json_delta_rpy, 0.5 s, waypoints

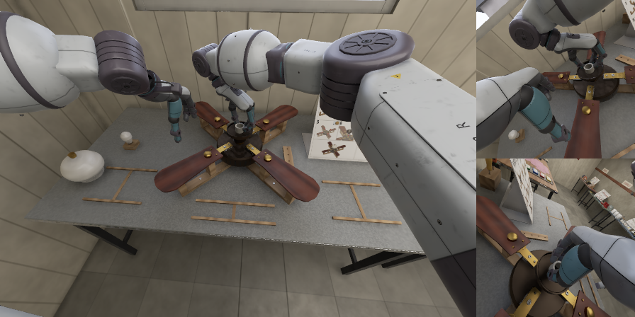R 783 94 193, 1 0 -100, -41 -91 0, 21, tips 25 37 153, 33 74 153, 9 84 155. L 641 262 274, 0 0 -100, -100 3 0, 95, tips 25 3 154, 29 -124 155, 8 -100 152. Base. Camera 218 13 619, 66 11 -75, 16 -99 0

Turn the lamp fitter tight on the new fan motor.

{"right": {"position": {"x": -4.3, "y": 2.3, "z": 0.0}, "rotation": {"roll": 0.3, "pitch": 0.4, "yaw": -0.2}, "grip": 0.06, "thumb": {"thumb_x": -4.0, "thumb_y": 13.9, "thumb_z": -4.1}, "index": {"index_x": 1.0, "index_y": 2.2, "index_z": 1.0}, "middle": {"middle_x": -1.2, "middle_y": -14.1, "middle_z": -5.3}}, "left": {"position": {"x": -0.5, "y": 0.0, "z": 1.8}, "rotation": {"roll": -0.1, "pitch": 0.1, "yaw": -0.8}, "grip": 1.00, "thumb": {"thumb_x": -3.5, "thumb_y": 10.7, "thumb_z": -2.3}, "index": {"index_x": 5.0, "index_y": -5.2, "index_z": -1.3}, "middle": {"middle_x": 1.6, "middle_y": -30.3, "middle_z": 2.0}}, "base": {"forward": 0.3, "left": 0.0, "turn_left": 0.0}}
